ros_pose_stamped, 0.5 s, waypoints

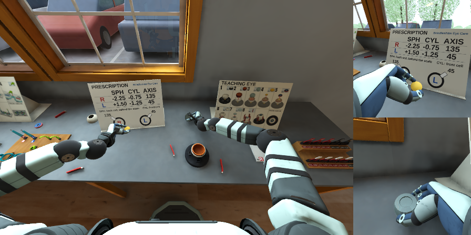R 674 -94 34, 43 57 -70, 80 -61 -1, 35, tips 13 5 105, 12 69 105, 5 37 54, -8 34 49. L 491 262 149, 52 -53 -67, -71 -71 0, 13, tips 13 -22 104, 13 -58 105, 5 -37 57, -8 -35 50. Base. Head 0 49. Camera 133 1 649, 66 0 -75, 0 -100 0
right_pose: {position: {x: 0.6740, y: -0.0940, z: 0.0342}, orientation: {x: -0.827, y: -0.407, z: -0.345, w: 0.175}}
right_gripper: {position: 0.0352}
right_thumb: {thumb_x: 0.0129, thumb_y: 0.0054, thumb_z: 0.1046}
right_index: {index_x: 0.0123, index_y: 0.0693, index_z: 0.1051}
right_middle: {middle_x: 0.0052, middle_y: 0.0371, middle_z: 0.0544}
right_ring: {ring_x: -0.0082, ring_y: 0.0341, ring_z: 0.0490}
left_pose: {position: {x: 0.4912, y: 0.2616, z: 0.1486}, orientation: {x: 0.844, y: -0.349, z: 0.375, w: 0.156}}
left_gripper: {position: 0.0131}
left_thumb: {thumb_x: 0.0133, thumb_y: -0.0216, thumb_z: 0.1043}
left_index: {index_x: 0.0133, index_y: -0.0578, index_z: 0.1050}
left_middle: {middle_x: 0.0053, middle_y: -0.0368, middle_z: 0.0571}
left_ring: {ring_x: -0.0084, ring_y: -0.0346, ring_z: 0.0501}
base: {forward: 0.0000, left: 0.0000, turn_left: 0.000}
head: {pan: -0.001, tilt: 0.850}

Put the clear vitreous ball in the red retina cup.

right_pose: {position: {x: 0.6656, y: -0.0997, z: 0.0592}, orientation: {x: -0.828, y: -0.405, z: -0.346, w: 0.175}}
right_gripper: {position: 0.0207}
right_thumb: {thumb_x: 0.0128, thumb_y: 0.0140, thumb_z: 0.1044}
right_index: {index_x: 0.0131, index_y: 0.0614, index_z: 0.1051}
right_middle: {middle_x: 0.0052, middle_y: 0.0381, middle_z: 0.0535}
right_ring: {ring_x: -0.0082, ring_y: 0.0351, ring_z: 0.0481}
left_pose: {position: {x: 0.4916, y: 0.2620, z: 0.1483}, orientation: {x: 0.844, y: -0.350, z: 0.375, w: 0.155}}
left_gripper: {position: 0.0000}
left_thumb: {thumb_x: 0.0134, thumb_y: -0.0264, thumb_z: 0.1033}
left_index: {index_x: 0.0130, index_y: -0.0539, index_z: 0.1043}
left_middle: {middle_x: 0.0052, middle_y: -0.0373, middle_z: 0.0564}
left_ring: {ring_x: -0.0084, ring_y: -0.0346, ring_z: 0.0502}
base: {forward: 0.0001, left: -0.0001, turn_left: 0.000}
